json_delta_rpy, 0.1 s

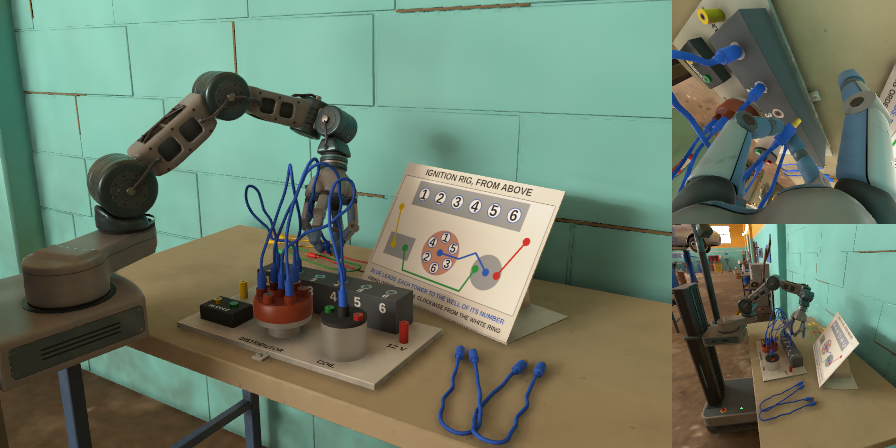R 522 -192 124, -38 -23 -90, 47 -88 2, 9, tips 0 -13 156, 98 0 155, 0 15 156, -98 0 156. Base. Camera -414 -1077 529, 71 65 -27, 67 -74 -2

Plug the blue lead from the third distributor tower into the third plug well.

{"arm": {"position": {"x": -9.6, "y": -3.4, "z": -1.9}, "rotation": {"roll": -1.4, "pitch": 2.3, "yaw": 4.4}, "grip": 0.00}}
